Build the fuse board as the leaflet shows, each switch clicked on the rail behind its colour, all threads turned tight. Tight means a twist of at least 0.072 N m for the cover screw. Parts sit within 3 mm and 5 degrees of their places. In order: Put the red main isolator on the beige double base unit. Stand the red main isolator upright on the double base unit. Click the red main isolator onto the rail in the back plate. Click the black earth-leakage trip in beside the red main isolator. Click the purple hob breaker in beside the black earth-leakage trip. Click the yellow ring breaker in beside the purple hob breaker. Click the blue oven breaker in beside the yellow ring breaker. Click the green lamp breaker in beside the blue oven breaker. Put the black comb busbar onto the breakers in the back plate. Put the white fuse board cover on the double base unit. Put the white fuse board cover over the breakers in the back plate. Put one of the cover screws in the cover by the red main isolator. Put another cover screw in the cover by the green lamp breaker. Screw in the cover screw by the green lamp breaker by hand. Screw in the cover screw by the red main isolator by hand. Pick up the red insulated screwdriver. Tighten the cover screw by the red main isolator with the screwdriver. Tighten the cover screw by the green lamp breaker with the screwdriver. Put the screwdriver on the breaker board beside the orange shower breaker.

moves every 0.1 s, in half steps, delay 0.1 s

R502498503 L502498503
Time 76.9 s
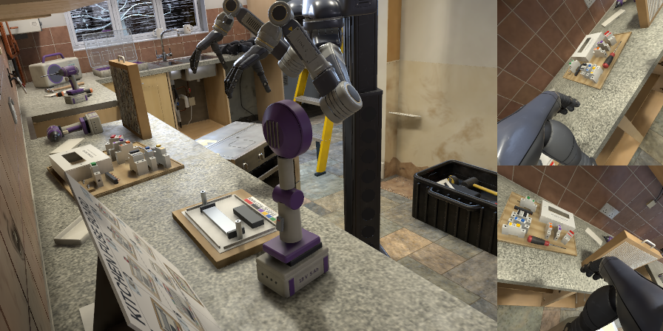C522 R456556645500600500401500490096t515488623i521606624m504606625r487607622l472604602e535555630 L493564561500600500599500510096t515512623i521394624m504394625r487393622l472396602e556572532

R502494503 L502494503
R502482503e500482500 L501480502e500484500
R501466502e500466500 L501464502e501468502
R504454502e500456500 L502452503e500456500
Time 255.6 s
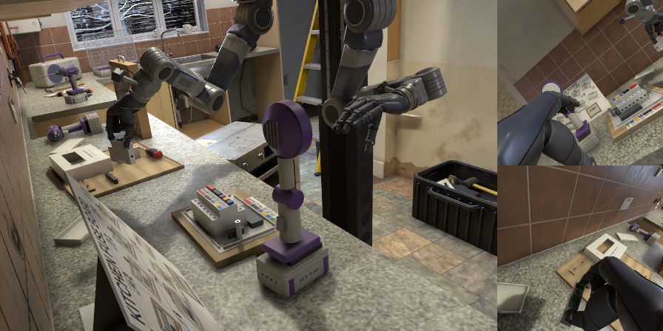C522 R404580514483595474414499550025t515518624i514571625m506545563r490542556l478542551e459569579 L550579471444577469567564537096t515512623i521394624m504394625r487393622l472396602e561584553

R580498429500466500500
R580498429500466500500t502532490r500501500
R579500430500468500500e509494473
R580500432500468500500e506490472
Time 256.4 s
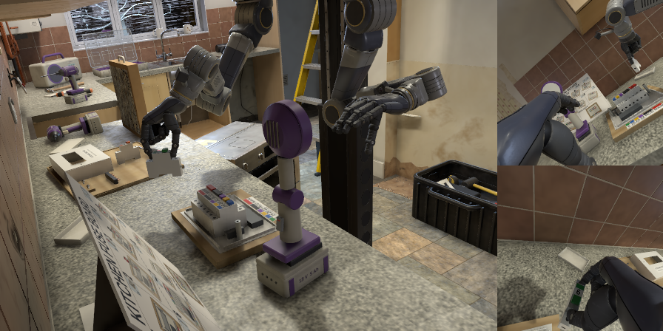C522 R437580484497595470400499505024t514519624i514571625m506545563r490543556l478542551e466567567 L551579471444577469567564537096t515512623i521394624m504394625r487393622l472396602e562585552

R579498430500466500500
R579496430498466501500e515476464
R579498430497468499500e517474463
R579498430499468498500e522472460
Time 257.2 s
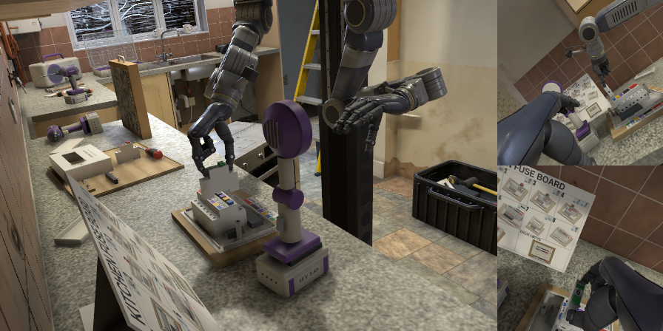C522 R473580451513595473410500456024t514519624i514571625m506545563r490543556l478542551e475556549 L551579471444577469567564537096t515512623i521394624m504394625r487393622l472396602e562585552

hold
hold
hold
hold
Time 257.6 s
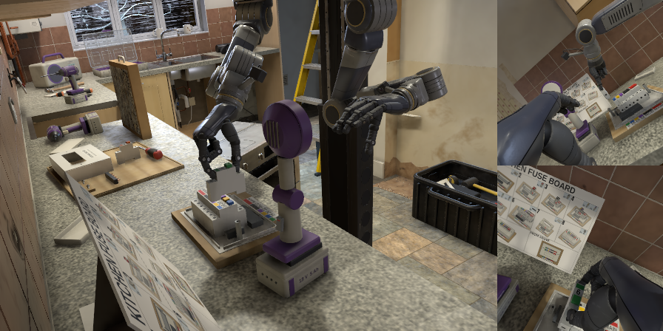C522 R477580448514595473413499451024t514519624i514571625m506545563r490543556l478542551e476556548 L551579471444577469567564537096t515512623i521394624m504394625r487393622l472396602e562585552

R505508497499498498500
R507520493496498498500
R505530497
R501536502
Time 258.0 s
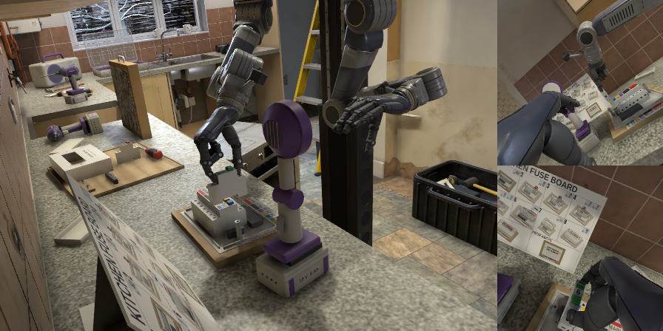C522 R478583446515595472413499451024t514519624i514571625m506545563r490543556l478542551e477556549 L551579471443576469567564537096t515512623i521394624m504394625r487393622l472396602e562585552

R499544506
R499550506
R499546506
R500540507
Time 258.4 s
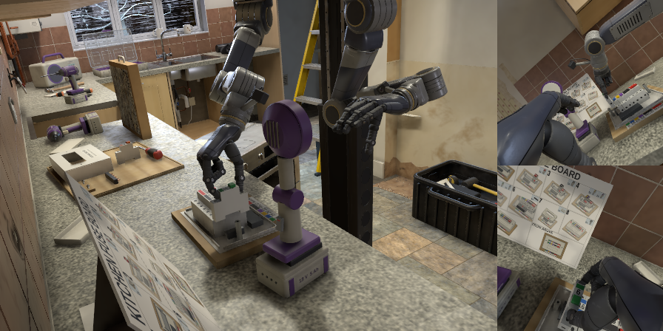C522 R478591446515595472413499451024t514519624i514571625m506545563r490543556l478542551e478560551 L551579471444577469567564537096t515512623i521394624m504394625r487393622l472396602e562585552

R499524506
hold
hold
hold
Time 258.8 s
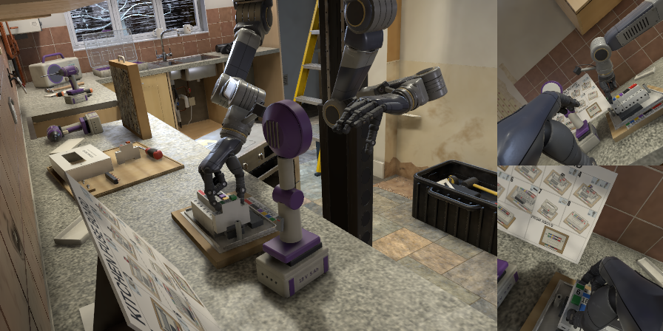C522 R477599447515595472413499451024t514519624i514571625m506545563r490543556l478542551e479562552 L551579471444577469567564537096t515512623i521394624m504394625r487393622l472396602e562585552

R499498503503500501500
R499500503509500503500
R501502502509500503500
R501504502
R499508503
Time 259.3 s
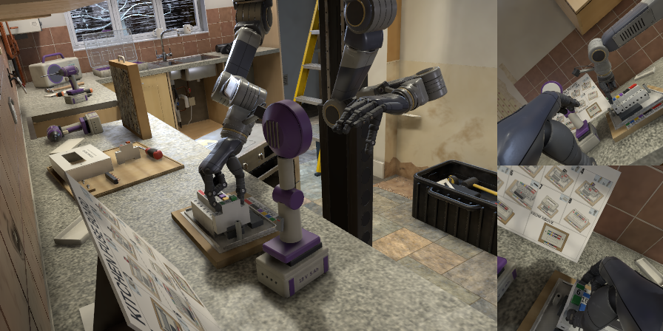C522 R477599447514596476413500451024t514519624i514571625m506545563r490543556l478542551e479560550 L551579471444577469567564537096t515512623i521394624m504394625r487393622l472396602e562585552

R499510506
R500510507497500499500
R500514507496500498500
R499518506495500496500
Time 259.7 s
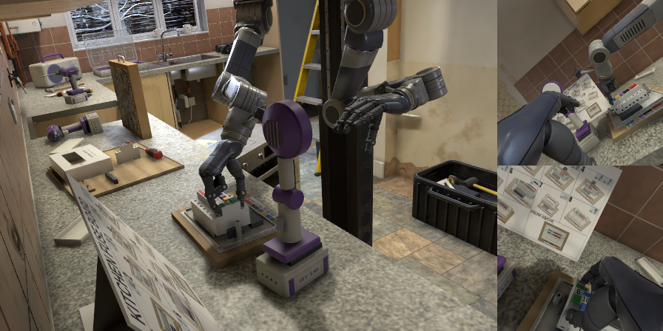C522 R477600447514596475413500451024t515519624i514572625m506545563r490543556l478542551e480560551 L551579471443576469567564537096t515512623i521394624m504394625r487393622l472396602e562585552

R498518504493500497500t501531491i506469489
R499516506
R499518506
R499520503
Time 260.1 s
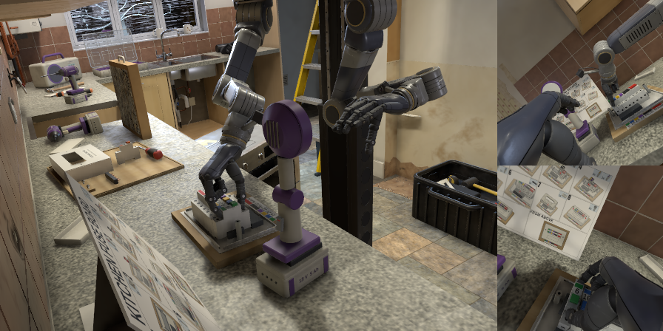C522 R477603448516595472413500451024t517519624i520571625m506545563r490543556l478542551e479563553 L551579471443576469567564537096t515512623i521394624m504394625r487393622l472396602e562585552

R500522500500500500500
R500526500
R500528500i498471490
R500530500t500533491
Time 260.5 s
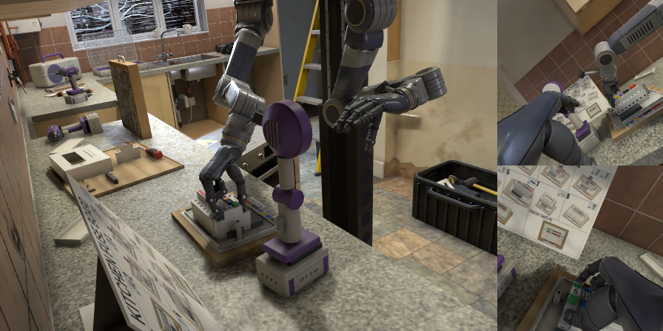C522 R477604448516594471413500452025t518517624i521570625m506545563r490543556l478542551e479563553 L551579471443576469567565537096t515512623i521394624m504394625r487393622l472396602e562585552

R499534503
R499500498500500500500
hold
hold
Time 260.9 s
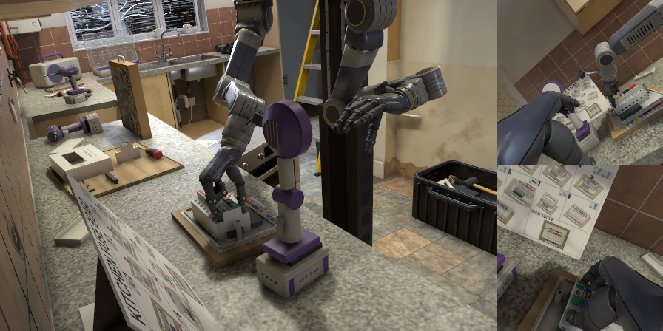C522 R477604447517594471413501451025t514518624i514571625m506545563r490543556l478542551e479563553 L551579471443576469567564537096t515512623i521394624m504394625r487393622l472396602e562585552

hold
hold
hold
hold
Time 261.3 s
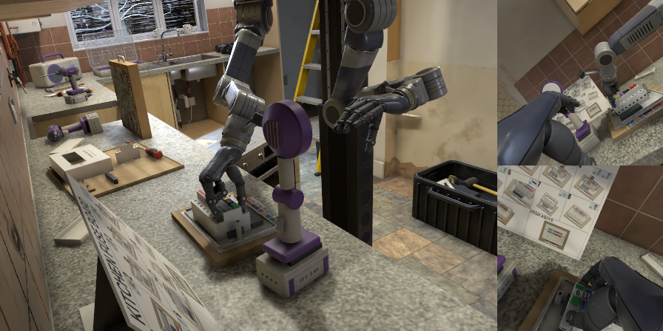C522 R477604447516594471413500451025t514517624i514570625m506545563r490543556l478542551e479563553 L551579471444576469567564537096t515512623i521394624m504394625r487393622l472396602e562585552

hold
R499498503
R498496501
R500494500
hold
Rt505534491
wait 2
R498498501t502517497i502485496
R498500501t500500499i500499500
R498498501t500499500i500501500
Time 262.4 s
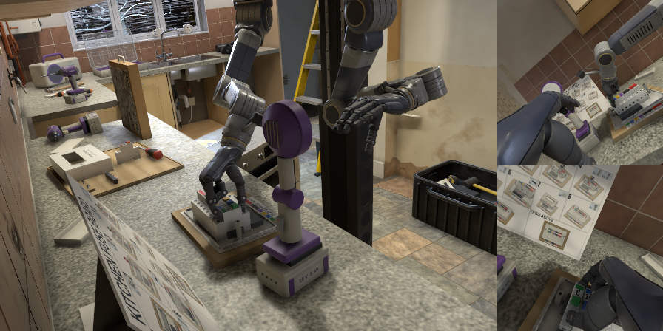C522 R477604447516594471413500451026t514517624i514570625m506545563r490543556l478542551e479563553 L551579471444576469567564537096t515512623i521394624m504394625r487393622l472396602e562585552

R499490503
R501462502t500499500i500502500
R497436507500502500500t500498500i500503500
R487434528503506501500t501491500i500513500m500499505r500499502l500499501
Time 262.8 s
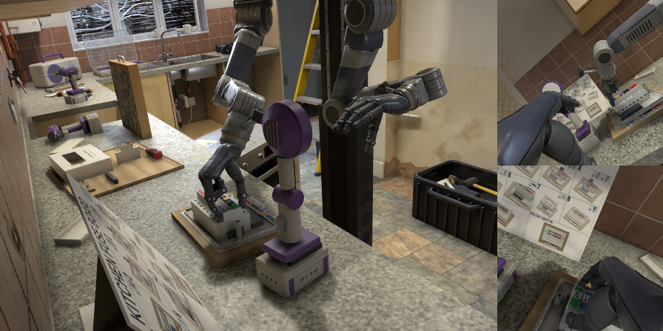C522 R477601447516594471413500451029t513514624i514572625m506545563r490543556l478542551e479562553 L551579471444577469567564537096t515512623i521394624m504394625r487393622l472396602e562585552

R473446551504514502500t501485500i500520500m500498507r500498506l501497503
R457470570507520503500t501480500i500525500m500498508r500499504l501498506
R446490582508524502500t501481498i501518499m500500506r500497504l500499504
R443502589508526502500t501489498i501512498m500501504r500498504l500500502e478526543
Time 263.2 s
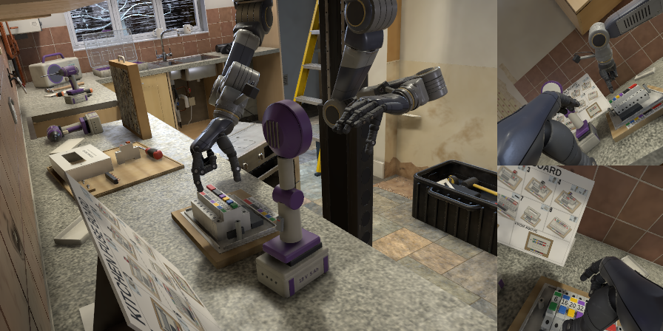C522 R471589456512595472408499460054t514499625i514594626m506543570r490541560l479540554e476564556 L551579471443576469567564537096t515512623i521394624m504394625r487393622l472396602e562585552

R444502591509528503500l500500502
R443502589509528503500
R443502589508526502500m500500501r500501502
R443502589510526501500l500500502
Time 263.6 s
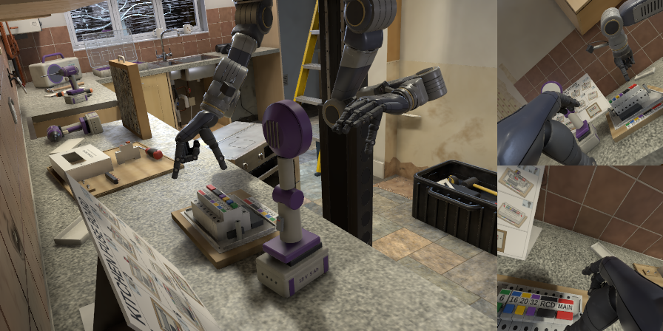C522 R458589475505597476402500479071t515488623i515604624m506544573r490539564l478540557e472570566 L551579471444577469567564537096t515512623i521394624m504394625r487393622l472396602e562584552

R443500589510528501500
R443500589510528501500e488514536
R443502589510526501500l501499501
R443502589510526501500
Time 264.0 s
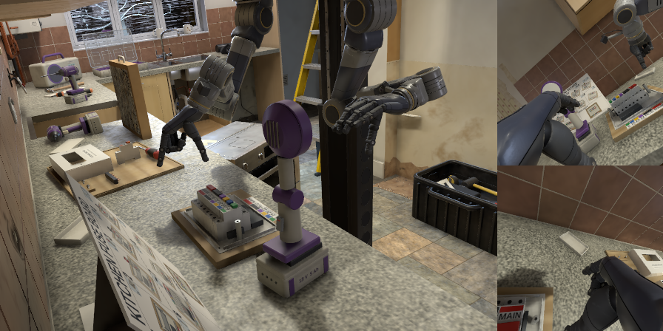C522 R446589495500598481400500499071t515488623i515604624m506544574r490540566l478540559e470575575 L551579471443576469567564537096t515512623i521394624m504394625r487393622l472396602e562584552

R443500589511528498500
R445500588511528498500
R444500586509526499500
R444500586509526499500e489506531 L501500502
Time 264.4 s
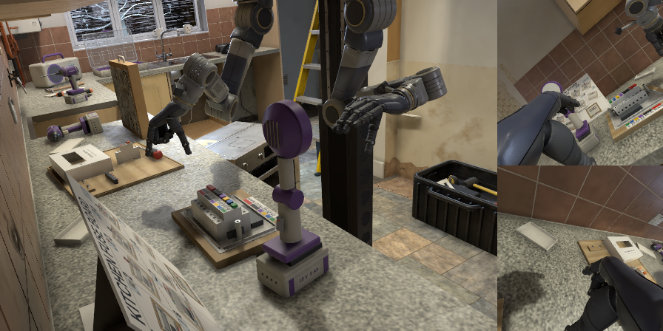C522 R433589514498599489402500520071t515488623i515604624m506544574r490540566l479539560e469577582 L551579471444576469567564537096t515512623i521394624m504394625r487393622l472396602e562585552

R442500587509526499500e486502530
R444500586509526496500
R444500586509528496500
R445500588508528497500
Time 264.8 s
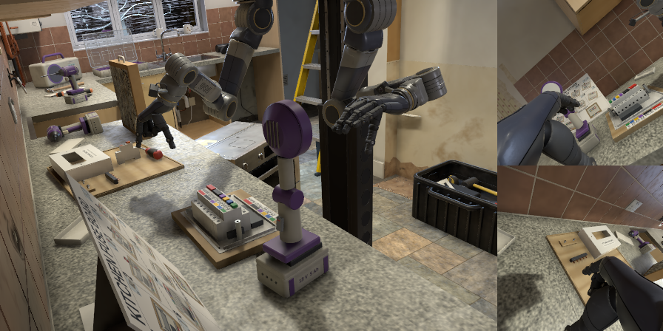C522 R420590534498600495408500539071t515488623i515604624m506544574r490540566l479539560e467579589 L550579471444577469567564537096t515512623i521394624m504394625r487393622l472396602e562585552

R444500586508526497500
R444500586508526495500
R444498586508526495500
R442498587507526496500e476488522
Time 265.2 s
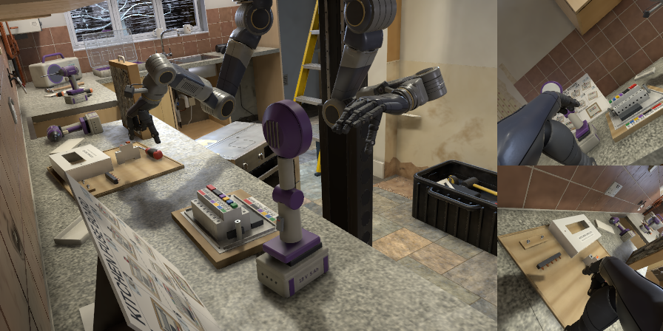C522 R407590553502600501418501557071t515488623i515604624m506544574r490540566l479539560e465578594 L551579471444576469567564537096t515512623i521394624m504394625r487393622l472396602e562585552

R442500587507526496500e472486523
R444500586507526496500e471484518
R444498586507526496500
R444498586506526494500
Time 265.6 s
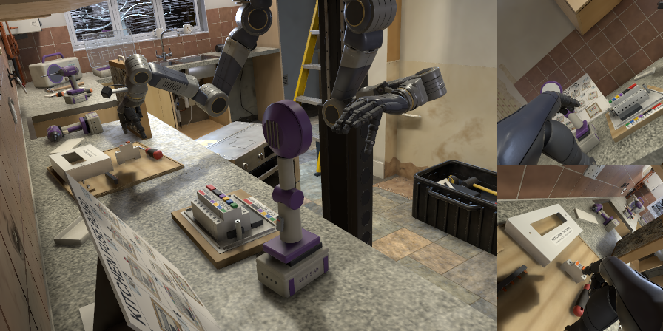C522 R394590573507600506431500573071t515488623i515604624m506544574r490540566l479539560e459575598 L550579471444577469567564537096t515512623i521394624m504394625r487393622l472396602e562585552

R444500586506526494500
R445500588506526494500
R445498588506526494500
R444498586504526495500
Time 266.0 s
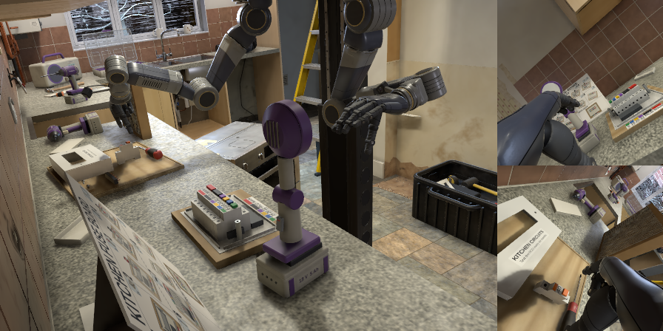C522 R383590590513599508445501584071t515488623i515604624m506544574r490540566l479539560e452569601 L550579471444576469567564537096t515512623i521394624m504394625r487393622l472396602e562585552

R448498581504524495500
R470498550502516496500
R493498514
hold
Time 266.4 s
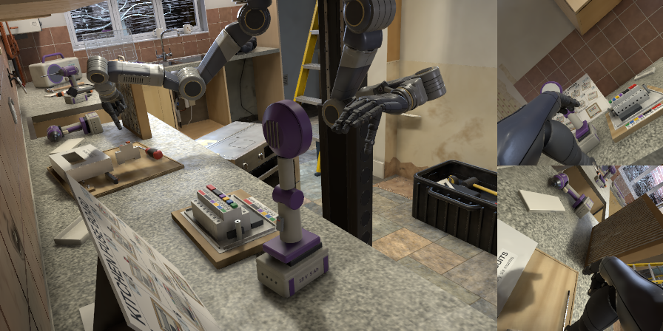C522 R371590608520598507463501593071t515488623i515604624m506544574r490540566l479539560e443560603 L550579471444577469567564537096t515512623i521394624m504394625r487393622l472396602e562585552

hold
hold
hold
hold
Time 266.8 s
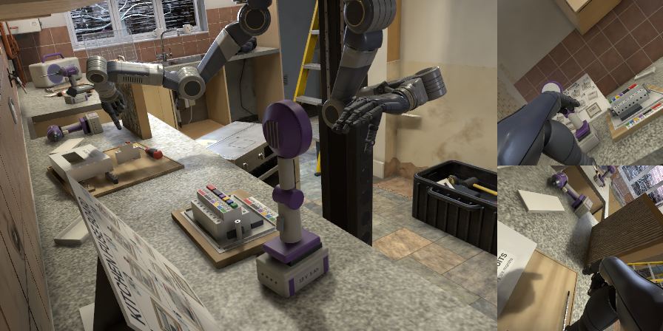C522 R371590608520598507463500593071t515488623i515604624m506544574r490540566l479539560e443560603 L550579471444577469567564537096t515512623i521394624m504394625r487393622l472396602e562585552

R503500498
hold
hold
hold
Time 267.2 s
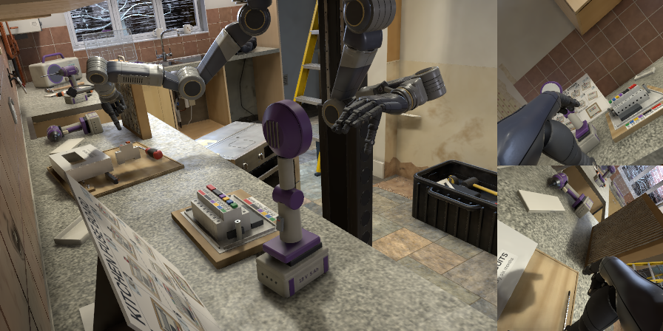C522 R371591608519598507463500593071t515488623i515604624m506544574r490540566l479539560e443560603 L550579471444577469567564537096t515512623i521394624m504394625r487393622l472396602e562585552

B500501502
B502504513
B504510530
B506515546
